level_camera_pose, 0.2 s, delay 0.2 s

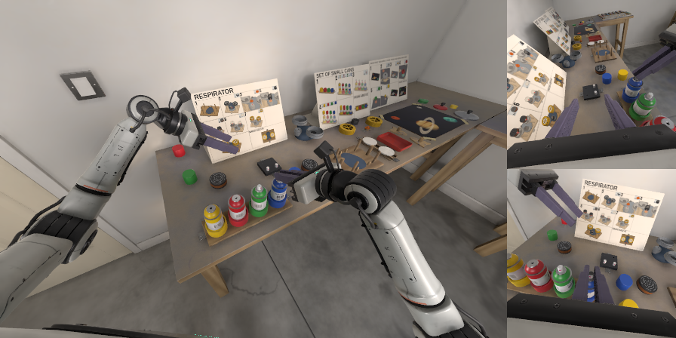R 85 384 359, -45 58 68, 84 0 55, 12. L -78 345 468, 72 61 32, 41 0 -91, 63. Base. Head 6 45. Camera 532, 0 70 71, 100 0 0
R521596340455558568584500555012 L480586367572561532541500409063 B500500500 E500500

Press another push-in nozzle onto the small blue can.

R521597340455557569584500555032
